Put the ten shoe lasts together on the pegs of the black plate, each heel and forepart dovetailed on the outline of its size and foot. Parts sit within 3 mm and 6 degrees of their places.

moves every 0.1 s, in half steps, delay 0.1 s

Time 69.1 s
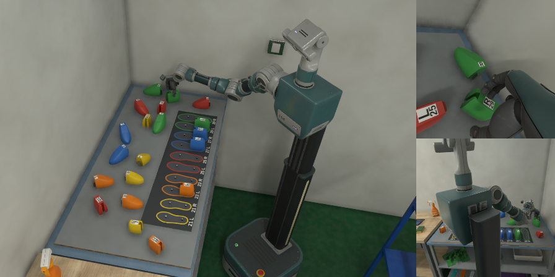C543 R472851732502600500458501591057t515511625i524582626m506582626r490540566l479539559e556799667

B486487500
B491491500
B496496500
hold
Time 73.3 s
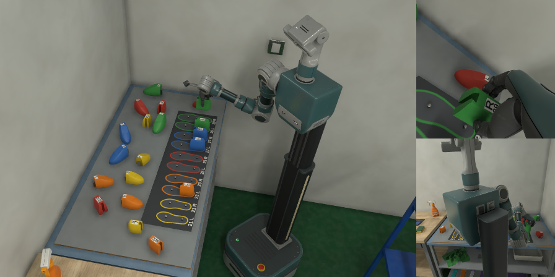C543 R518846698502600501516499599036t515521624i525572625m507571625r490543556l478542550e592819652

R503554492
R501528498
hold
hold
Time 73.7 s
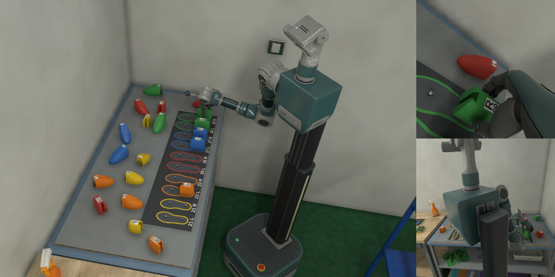C543 R520858697502600501519498598036t516521624i525573625m507571625r490543556l478542550e595821647

hold
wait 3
R499498497
hold
hold
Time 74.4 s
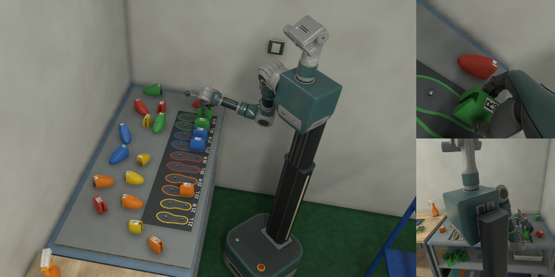C543 R520858697502600501519498598036t516521624i525573625m507571625r490543556l478542550e595821647

hold
R503502499501500498500
R503508499
R503512499
R503512497
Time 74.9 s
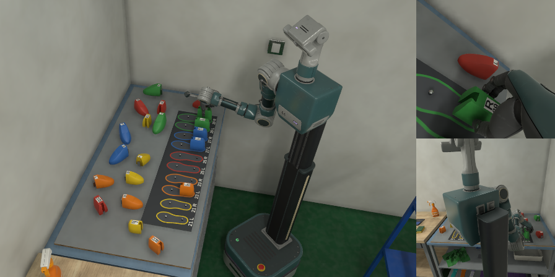C543 R520860697503600502519498598036t516521624i525573625m507571625r490543556l478542550e594821647

R501512496
R501512498
R501510498
R503508499
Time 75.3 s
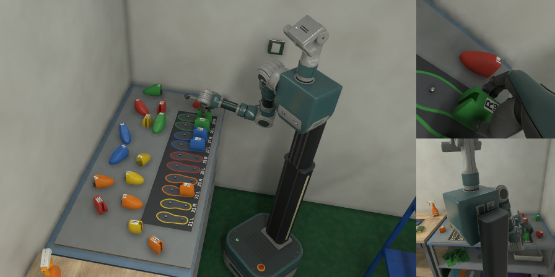C543 R520863697503600502519498598036t516521624i525573625m507571625r490543556l478542550e595821646

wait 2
R501500498
hold
Rt503527492i497484496m499486495
Rt501509498i499494499m500495499
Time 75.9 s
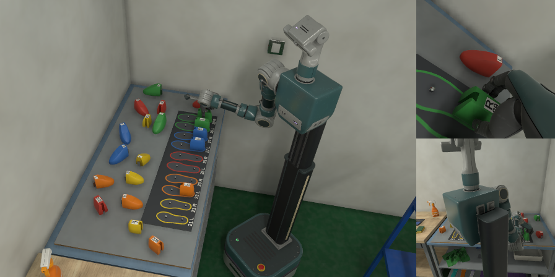C543 R520863697503600502519498598036t516521624i525573625m507571625r490543556l478542550e595821646

Rt500499500i500501500m500501500
R501498498t500499500i501501500m500502500
R501492498t500499500i500502500m500502500
R501468498t500499500i500502500m500502500
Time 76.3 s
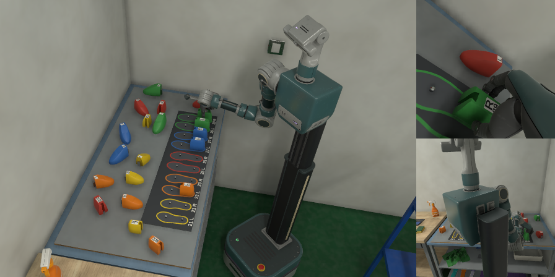C543 R520863697503600502519498598040t516518624i525575626m507573625r490543556l478542550e594821646

R497444497500498500500t500495500i500505500m500505500r500499501l500499501
R477436494500488500500i499504500m500505500r500499502l501497503e483492528
R455442490500474500500r500498506l500499504
R443460488498468499500t499499500r500499504l501499506
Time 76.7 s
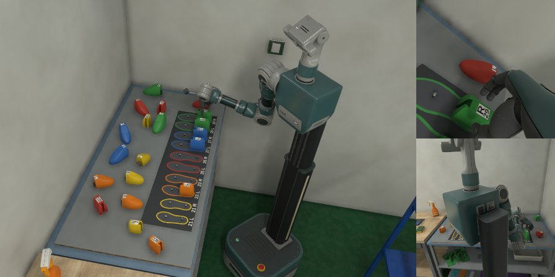C543 R517852696503600502512498599049t516514624i524579626m507578625r490542557l478540552e593820649

R439478486498466499500m499501500r500497504l501499505
R437490486500464500500r500499505l500500503
R437496486499464502500t500501500l500500502
R437496486499464502500r500501503l500500502e473488526
